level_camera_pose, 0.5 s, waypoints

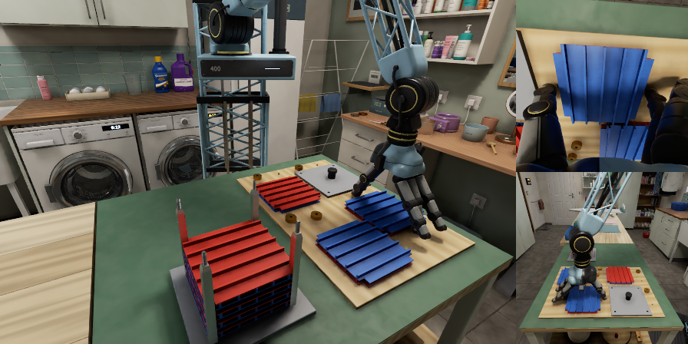R 329 385 588, 0 100 0, 46 0 -89, 152, tips 0 -93 176, 30 123 159, 0 90 178, -30 125 157. Base. Camera 413, 0 44 90, 100 -1 0
R582596397500600500546500411152t500500500i500500500m500500500r500500500 B500500500

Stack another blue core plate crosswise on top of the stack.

R582596397500600500546500411144t500508500i500502498m500490500
